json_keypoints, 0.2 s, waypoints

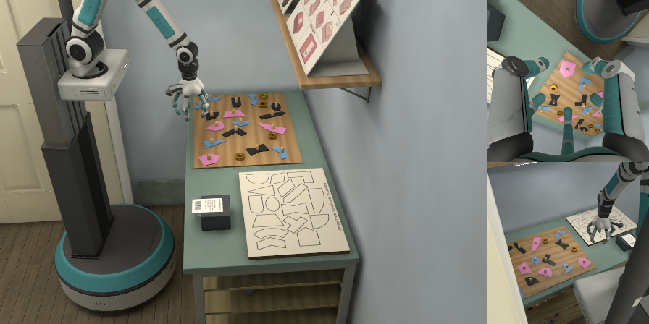R 474 -64 287, 0 -1 -100, 17 98 -1, 90, tips 0 -59 147, 48 -16 147, 29 41 147, -29 41 147, -48 -16 147. Base. Camera 803 -1808 1353, -6 80 -60, 100 6 -1
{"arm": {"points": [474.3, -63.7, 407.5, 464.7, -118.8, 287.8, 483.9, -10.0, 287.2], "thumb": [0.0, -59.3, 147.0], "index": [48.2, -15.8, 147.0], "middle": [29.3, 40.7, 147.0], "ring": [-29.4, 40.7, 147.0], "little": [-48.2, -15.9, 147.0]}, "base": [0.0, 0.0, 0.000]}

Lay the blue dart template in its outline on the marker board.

{"arm": {"points": [490.7, -14.8, 407.6, 480.6, -58.8, 287.5, 500.3, 29.9, 287.7], "thumb": [0.0, -50.3, 147.0], "index": [37.2, -11.9, 147.0], "middle": [22.3, 30.7, 147.0], "ring": [-22.4, 30.7, 147.0], "little": [-37.2, -11.9, 147.0]}}
